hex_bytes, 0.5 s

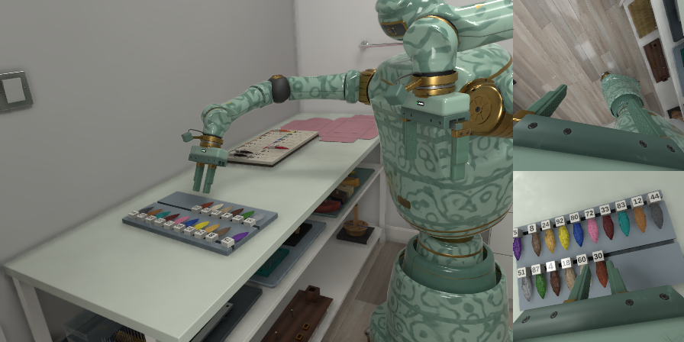R -201 413 1065, -28 88 -39, -82 0 58, 29. L 282 240 645, 4 100 1, -26 0 97, 110. Base. Camera 490, -3 33 94, 100 10 0

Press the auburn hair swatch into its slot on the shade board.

8A58099F681A80580DBC5800800800800800800000800800800
